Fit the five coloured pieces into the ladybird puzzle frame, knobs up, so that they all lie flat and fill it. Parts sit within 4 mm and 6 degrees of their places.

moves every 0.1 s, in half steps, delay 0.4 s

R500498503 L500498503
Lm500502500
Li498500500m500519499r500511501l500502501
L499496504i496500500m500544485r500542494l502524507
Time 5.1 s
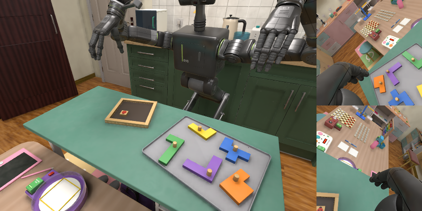C532 R453543418500600500438500421096t515488623i521606624m504606625r487607622l472604602e445534502 L576535371500600500562500579096t515512623i521394624m504394625r487393622l472396602e649536410

Li495500500m502555462r502564467l506554496
Lm502542456r503552448l507562468
Li498500500m502519468r502523455l504538454
Lr501503475l502512463
Lm500501494l500499483
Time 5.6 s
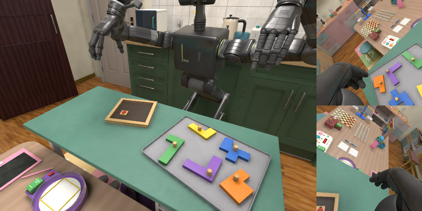C532 R453543418500600500438500421096t515488623i521606624m504606625r487607622l472604602e445534502 L576535372500600500562500579087t515512623i518395624m504427618r487422620l473410608e649536410

Li500501500m500500495r500500496l501500495
L496504499t500494501i500506501l500500498
L489512491500498500500t500489501i500511501
L482526481500492500500t500488501i500515501l500500499
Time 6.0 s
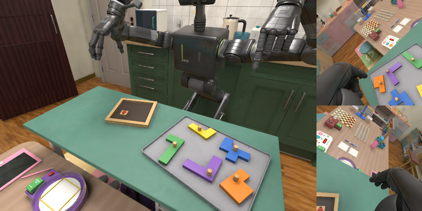C532 R453543418500600500438500421096t515488623i521606624m504606625r487607622l472604602e445534502 L576535372500600500562500579072t515512623i516395624m506457578r490460568l478461563e649536410

L474538472500486500500t500487500i500514500
L466550466500480500500t500487500i500513500
L461558459500474500500t500487500i500513500
L459562455497472500500t500487500i500513500
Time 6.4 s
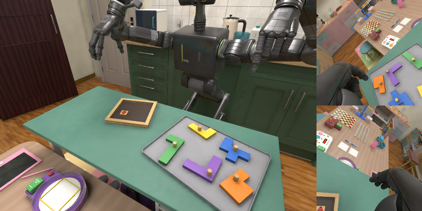C532 R453543418500600500438500421096t515488623i521606624m504606625r487607622l472604602e445534502 L574538369500600500560500580056t515502624i516406625m506457574r490460566l478461560e648536409

L459564455497470500500t500488500i500512500
L459566455497470500500t500490500i500504500
L456566455500470500500t500492500i499504500e461494479
L458566454500470500500t501492499i501511498m500500499r500500499l501500499
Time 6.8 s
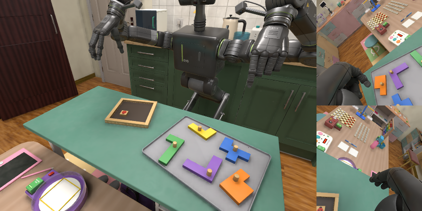C532 R453543418500600500438500421096t515488623i521606624m504606625r487607622l472604602e445534502 L567549361500600501547499588032t515487624i516423625m506457574r490460566l478461560e644537406

L458564454500468500500t500501500i500502500m500500501r500500501l501500500
L459568455497468500500t500495499i500505499m500500501r500501500
L459568455497470500500t500501501i499496501r500500501
L461568456497470500500
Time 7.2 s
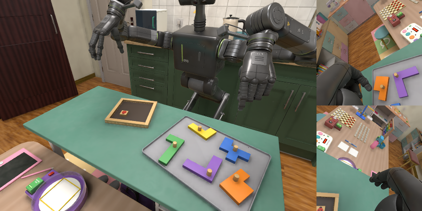C532 R453543418500600500438500421096t515488623i521606624m504606625r487607622l472604602e445534502 L559561353500600501530499595019t515477624i515429625m506457574r490460566l478461560e639537403

L461566459500470500500
L461568459500470500500t500501500e429510480
L464568461499470502500e430510483
L469566465497474500500
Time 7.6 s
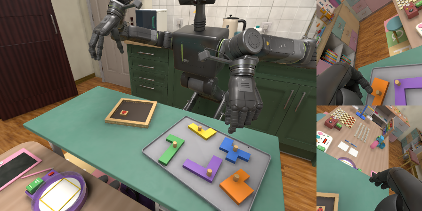C532 R453543418500600500438500421096t515488623i521606624m504606625r487607622l472604602e445533502 L550577342500600500507500600016t515475625i515432625m506457574r490460566l479461560e625538397

L474562472497478500500
L482554481498484499500
L489540489
L495524496
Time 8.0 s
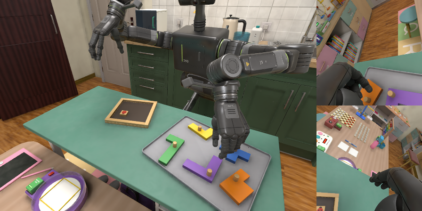C532 R453543418500600500438500421096t515488623i521606624m504606625r487607622l472604602e445534502 L544589334500600500489499599017t515476625i515431625m506457574r490460566l479461560e615540394

L497508500
hold
hold
hold
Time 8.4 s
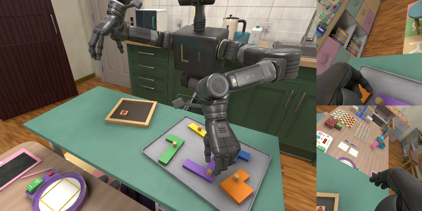C532 R453543418500600500438500421096t515488623i521606624m504606625r487607622l472604602e445534502 L541600330500600500479500598017t515476625i515431625m506457574r490460566l479461560e606544392

hold
hold
L501494506
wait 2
L500496503
hold
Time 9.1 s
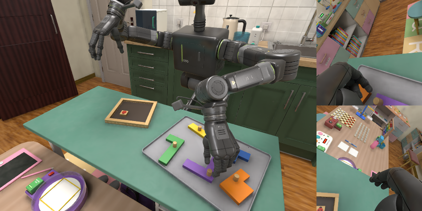C532 R453543418500600500438500421096t515488623i521606624m504606625r487607622l472604602e445534502 L540601330500600500480500598017t515476625i515431625m506457574r490460566l479461560e606545392

hold
L500510503t500494500i500505500
L500522500
L500528500t500494500i500505500
L500522500t500495500i500505500
L500512503t499495500i500505500
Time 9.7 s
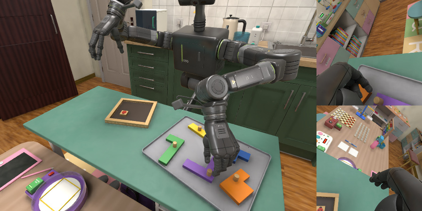C532 R453543418500600500438500421096t515488623i521606624m504606625r487607622l472604602e445534502 L540600331500600500480500598017t515476625i515431625m506457574r490460566l479461560e606545392

Lt499495500i500506500
Lt500495500i501506500
Lt500498499i500503499
Lt501493497i501507497m500500498r500500498l500500499
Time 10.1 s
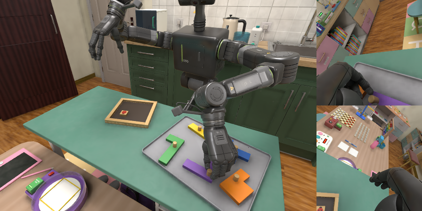C532 R453543418500600500438500421096t515488623i521606624m504606625r487607622l472604602e445534502 L540606330500600500480500598005t515468625i516438626m506457574r490460566l479461560e606547392

Lt501488496i502511496m500500497r500500497l500500497
Lt501486495i502512495
Li502512496m500500497r500500497l501500497
Lm500500497r500500497l501499497
Lm500500497
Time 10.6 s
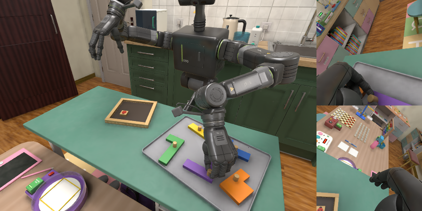C532 R453543418500600500438500421096t515488623i521606624m504606625r487607622l472604602e445534502 L540606330500600500480500598002t515466624i516441625m506457574r490460565l479461559e606547392

Lm500500497r500500497l500500498
Ll501501501
hold
hold
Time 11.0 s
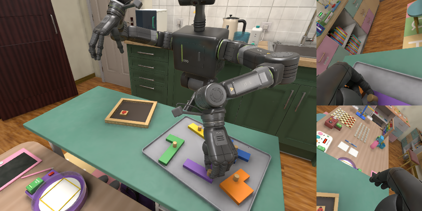C532 R453543418500600500438500421096t515488623i521606624m504606625r487607622l472604602e445534502 L540606330500600500480500598001t515465624i516441625m506456569r490460561l479460555e606547392

Ll501501501
hold
Ll501501501
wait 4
L500478503
L495456506
L478434521500506500500e492470504
L456428539500512500500e483464505
L431438558500522500500e472470503
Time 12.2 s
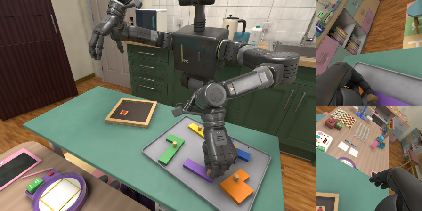C532 R453543418500600500438500421096t515488623i521606624m504606625r487607622l472604602e445534502 L541606330500600500480500598001t515465624i516441625m506456568r490460560l480462556e606547392

L416458571500530500500e468482502
L408476578500536500500e460486502
L407484579500536500500
L405488581500536500500
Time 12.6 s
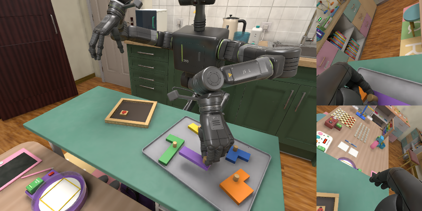C532 R453543418500600500438500421096t515488623i521606624m504606625r487607622l472604602e445534502 L535594335500600500485500599001t515465624i516441625m506456568r490460560l480462556e605542392

L405490581500536500500
L407492579500536500500e445492508
L407494579502536501500
L408496580500534500500
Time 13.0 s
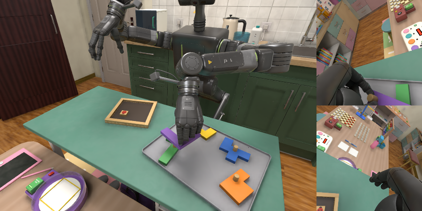C532 R453543418500600500438500421096t515488623i521606624m504606625r487607622l472604602e445534502 L517590349500600499509500600001t515465624i516441625m506456568r490460560l480462556e598539393

L410498579500534500500
L407500579500536500500e432502518
L407502579502536501500e433502521
L407504579499536502500e430506524
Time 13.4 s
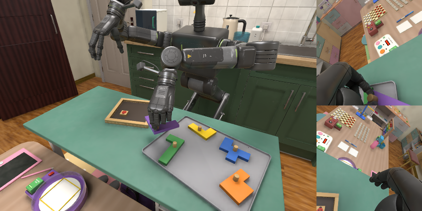C532 R453543418500600500438500421096t515488623i521606624m504606625r487607622l472604602e445534502 L498589365500600500533500594001t515465624i516441625m506456568r490460560l480462556e587538394

L408506578499536502500e428512527
L408506578499536502500e427514531
L411510577502534501500e426516536
L416522574502530501500e426524538
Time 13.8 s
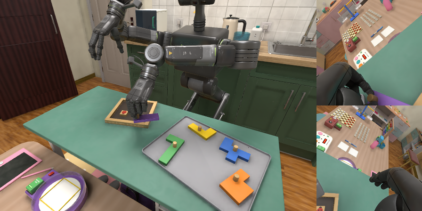C532 R453543418500600500438500421096t515488623i521606624m504606625r487607622l472604602e445534502 L479589380501600500555500584001t515465624i516441625m506456568r490460560l480462556e574538398

L423530564500524500500e435528540
L448538546499516502500e451530530
L473540525e475528516
L494526508
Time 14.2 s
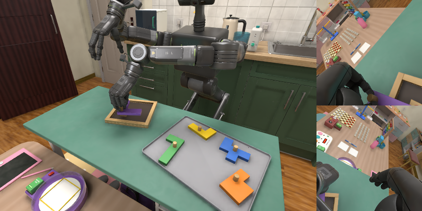C532 R452543418500600500438500421096t515488623i521606624m504606625r487607622l472604602e445534502 L461592395501600500573500568001t515465624i516441625m506456568r490460560l480462556e560540403

hold
hold
hold
hold
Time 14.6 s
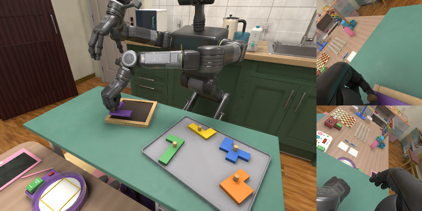C532 R452544418500600500438500421096t515488623i521606624m504606625r487607622l472604602e445534502 L451600404500600499579500561001t515465624i516441625m506456568r490460560l480462556e550546410

R502498501
hold
L505498497
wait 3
L503500502499500502500
